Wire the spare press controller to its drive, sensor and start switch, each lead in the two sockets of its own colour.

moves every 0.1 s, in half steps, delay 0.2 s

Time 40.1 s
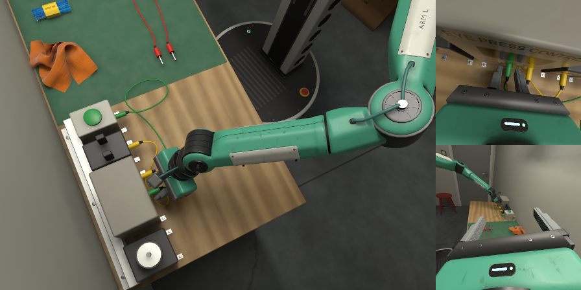C571 R445623477510508401408462487110e503676566 L482714286452584475454500589027e592628308

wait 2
L502498500
hold
L504496502
L518480514500498502500
L529464529500494502504e529478489
L528458557500482500500e519476492
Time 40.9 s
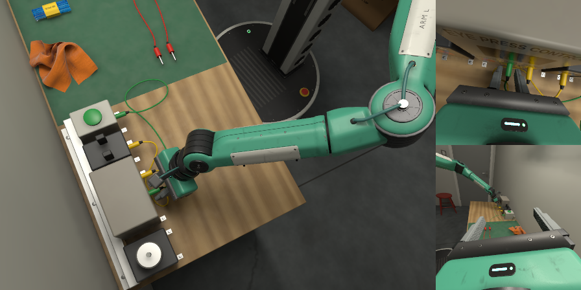C571 R445623477510508401408462487110e503676566 L482714286452584475454500589027e592628308

L519464585498472500504e500488498
L504474600498464502500
L492484601498458502505
L486492602498456500500
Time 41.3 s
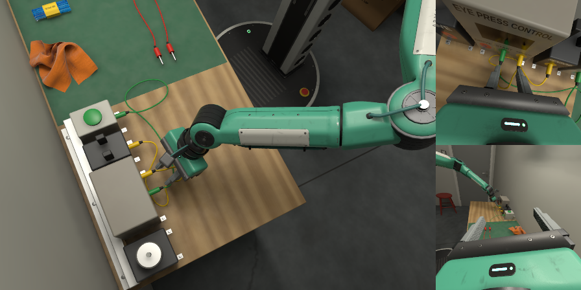C571 R445623477510508401408462487110e503676566 L487706300456584467441500581035e595624307

L489494604498456500504e421522530
L491494604498458502500e419518535
L489492604498458502500
L489498604498458500500
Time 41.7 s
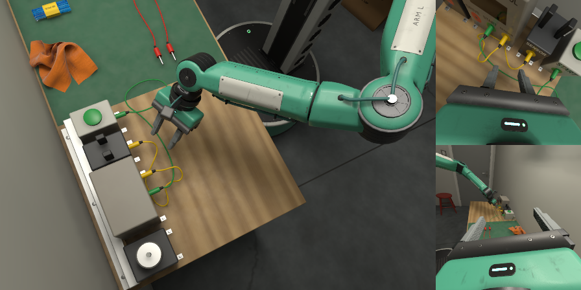C571 R445623477510508401408462487110e503676566 L484704320466583455421500561044e584628311

L490502600498458500503
L493504591498460500500
L495506587498464500500
L493510585498466500500e432528565
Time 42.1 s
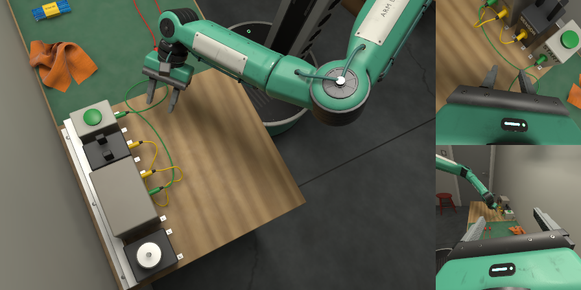C571 R445623477510508401408462487110e503676566 L482704342481582446406500533047e566634321

L493512583498466500500e429512568
L493512583498466500500e429504572
L493512585498466500500e433502575
L495514585498466500500e438502579
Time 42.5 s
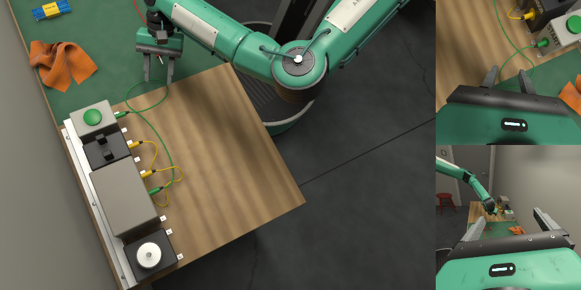C571 R445623477510509401408462487110e503676566 L480706360496581442400500507047e551640335

L495514585498464500500e448516582
L495512587498464500500
L495512585500466500500
L496510573500472500500
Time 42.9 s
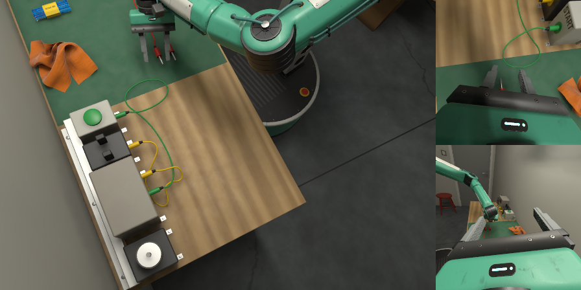C571 R445623477510508401408462487110e503676566 L477710381514580442403500477047e536643356

L498508555498478500500
L499504530
hold
hold
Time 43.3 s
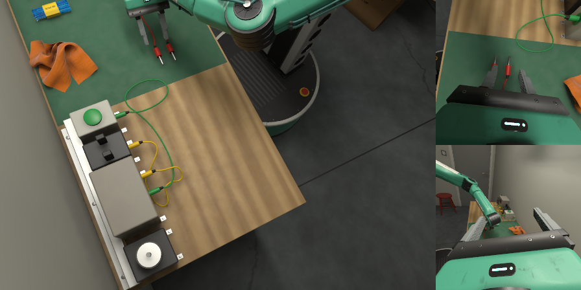C571 R445623477510508401408462487110e503676566 L476712395525580445408500460047e532647367

hold
hold
hold
L503520490502498502477
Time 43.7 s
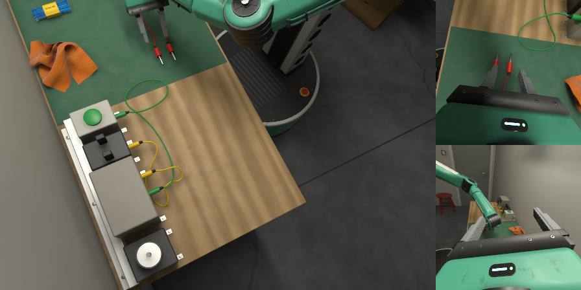C571 R445623477510508401408462487110e503676566 L476712396525580445409500459047e532647368

L502540480
L504542479500498500500
L505534485500498500500
L505528491
